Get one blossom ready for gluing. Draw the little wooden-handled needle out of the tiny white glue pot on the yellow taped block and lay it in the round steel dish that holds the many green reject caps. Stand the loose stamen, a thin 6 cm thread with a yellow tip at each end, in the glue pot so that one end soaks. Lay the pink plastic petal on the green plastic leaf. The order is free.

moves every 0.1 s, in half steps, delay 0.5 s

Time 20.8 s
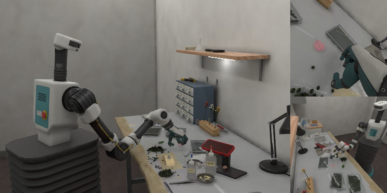C512 R540663650500600500599501515026t517518607i516575608m506543574r490540566l478539559e457648606

R523494566501500498500
R523496563
R519494551
R512496537
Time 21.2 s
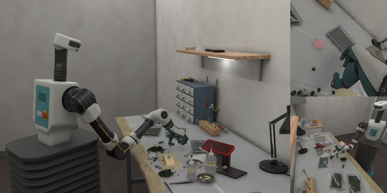C512 R542663655499600500599501514026t517518607i516575608m506543574r490540566l478539559e458646609

hold
R499496504
hold
hold
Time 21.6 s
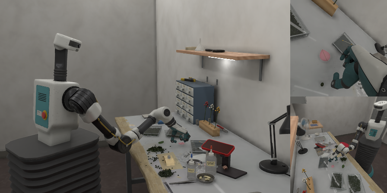C512 R547663667499600500599501514026t517518607i516575608m506543574r490540566l478539559e461640619

R498500506500498500500
R499504512500496500500
R501506517500494500500
R501510520499492497500
R500510522499490497500
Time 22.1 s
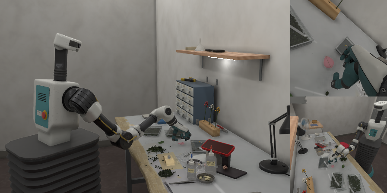C512 R548663669500600500599500514026t517518607i516575608m506543574r490540566l478539559e461638621

R500512522500490500500
R501508517
R501508513500496500500
R499508509
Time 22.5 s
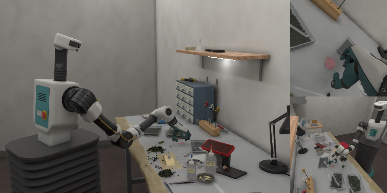C512 R548665672500600500598500518026t517518607i516575608m506543574r490540566l478539559e461638622

R498508506501498498500
R499510502
R498510499500498500500
R498506499
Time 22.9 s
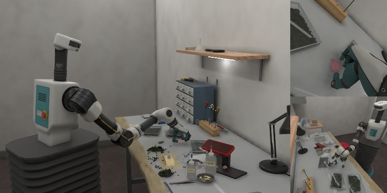C512 R549667675500600500597500522026t517518607i516575608m506543574r490540566l478539559e462636623

hold
hold
Rt500505500i500495500
hold
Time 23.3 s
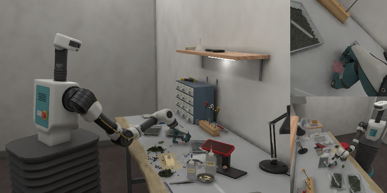C512 R549669676500600500597500523026t517518607i516575608m506543574r490540566l478539559e461637623

Ri500495500
Ri500495500
Rt500497500i500499500
Rt500499499i500498499m500500499r500500498l501500499
Rt500501499m500500497r500500497l501500497
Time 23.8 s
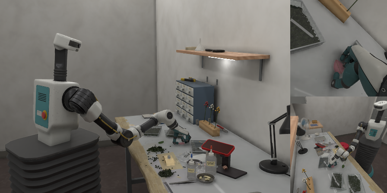C512 R549670676500600500597500524020t517522607i517571607m506543574r490540566l478539559e461637623

R498490499t500503499i500497499
R498484499m500500497r500500497l500500497
R498478499t500502500i500497500m500500497r500500497
R497476501m500500497l500501498
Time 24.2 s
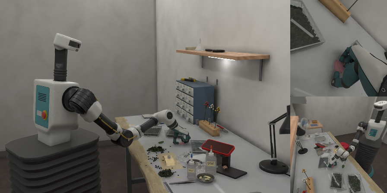C512 R549670676500600500597500524020t517521607i517569607m506543574r490540566l479539559e461637623

R497474501m500500497r500501498
R497476501l500501499
R497482501t500502499i501495499m500501498r499501498
hold
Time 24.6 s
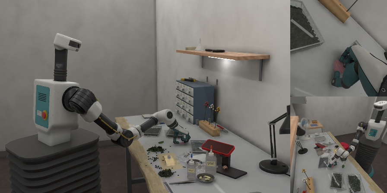C512 R549668676500600500597500524018t517523606i517568607m506543570r490540562l479539556e462636623

hold
hold
R484496502500494500500
R471496505500488500500
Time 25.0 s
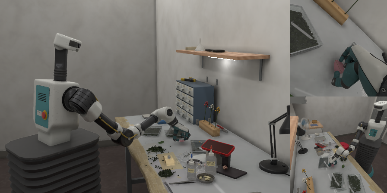C512 R549665676500600500597500524018t517523607i517568608m506544567r490541560l479540554e462636624

R451496508500478500500
R437496511500472500500
R425496515500466500500
R420496516500464500500
R420496516500462500500
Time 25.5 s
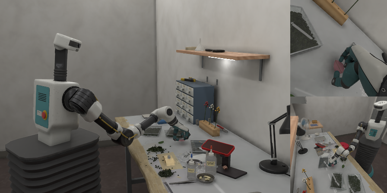C512 R548665676500600500597500526018t517523607i517568608m506544566r490541559l478541554e461637623

R421498515500464500500
R429498513500466500500
R437498511500472500500
R457504507499480502500
